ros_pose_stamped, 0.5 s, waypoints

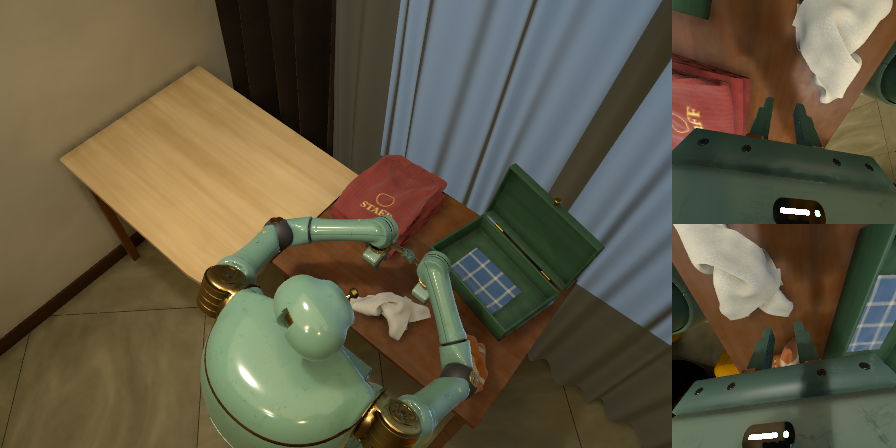R 504 -82 147, 11 1 -99, 99 -1 11, 29. L 507 94 146, 10 0 -100, -100 0 -10, 29. Base. Camera -210 -291 1615, 42 33 -84, 63 -77 2
right_pose: {position: {x: 0.5037, y: -0.0817, z: 0.1472}, orientation: {x: 0.708, y: 0.704, z: 0.041, w: 0.036}}
right_gripper: {position: 0.0287}
left_pose: {position: {x: 0.5065, y: 0.0939, z: 0.1464}, orientation: {x: -0.705, y: 0.708, z: -0.036, w: 0.034}}
left_gripper: {position: 0.0289}
base: {forward: 0.0000, left: 0.0000, turn_left: 0.000}

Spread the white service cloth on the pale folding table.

right_pose: {position: {x: 0.5059, y: -0.0817, z: 0.1458}, orientation: {x: 0.708, y: 0.704, z: 0.040, w: 0.034}}
left_pose: {position: {x: 0.5086, y: 0.0941, z: 0.1451}, orientation: {x: -0.705, y: 0.708, z: -0.034, w: 0.033}}
base: {forward: -0.0203, left: -0.0008, turn_left: 0.027}
